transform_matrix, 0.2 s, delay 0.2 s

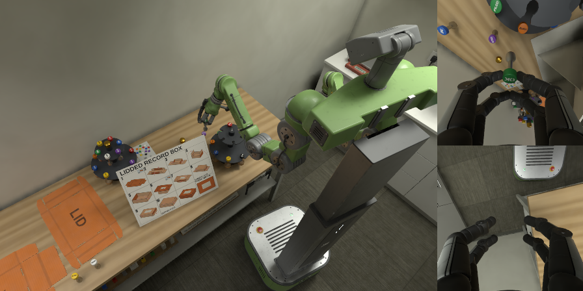R 373 -265 147, 0 0 -100, 0 100 0, 46, tips 18 -31 146, 18 31 147, -18 31 147, -18 -31 147. L 530 361 237, 17 38 -91, -92 40 -1, 17, tips 18 15 146, 18 -17 146, -18 -5 141, -18 5 141. Base. Camera -383 772 1324, 54 -30 -79, -44 -90 4
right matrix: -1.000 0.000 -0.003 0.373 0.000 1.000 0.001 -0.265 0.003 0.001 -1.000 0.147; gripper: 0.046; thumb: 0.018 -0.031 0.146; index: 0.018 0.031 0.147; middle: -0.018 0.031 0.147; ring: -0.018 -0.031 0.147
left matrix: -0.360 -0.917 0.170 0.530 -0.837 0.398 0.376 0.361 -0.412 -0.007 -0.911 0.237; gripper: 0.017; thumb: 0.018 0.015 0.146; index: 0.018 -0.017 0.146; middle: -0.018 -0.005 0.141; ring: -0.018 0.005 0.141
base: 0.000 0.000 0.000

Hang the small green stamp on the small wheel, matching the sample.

right matrix: -1.000 0.000 -0.002 0.373 0.000 1.000 0.000 -0.265 0.002 0.000 -1.000 0.148
left matrix: -0.287 -0.949 0.129 0.429 -0.866 0.314 0.388 0.345 -0.409 0.000 -0.913 0.220; gripper: 0.002; thumb: 0.018 -0.015 0.129; index: 0.018 0.025 0.120; middle: -0.018 0.022 0.123; ring: -0.018 -0.023 0.123
